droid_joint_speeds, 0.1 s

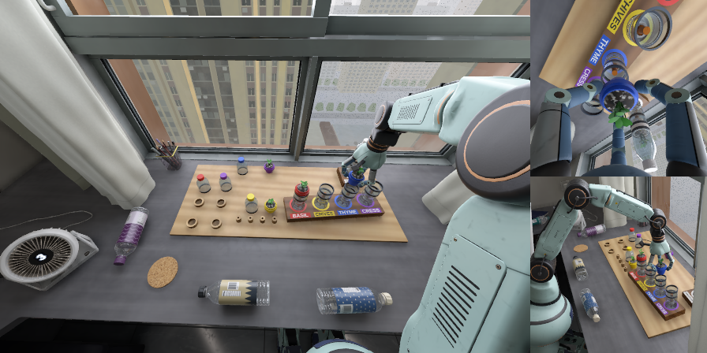R joints 13 18 92 3 55 -26, 499 -119 206, 8 -2 -100, 98 20 8, 51, tips 0 -33 146, 30 17 146, -29 17 146. Torso joints 204. Base. Camera 54 211 691, 67 1 -74, 2 -100 0

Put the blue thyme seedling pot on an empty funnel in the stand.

[0.01, -0.01, 0.03, 0.01, -0.02, -0.02, 0.74, 0.000, 0.000, 0.000, 0.000, 0.000, 0.000, 0.000, 0.000, 0.000, 0.000, 0.000, 0.000, 0.00]
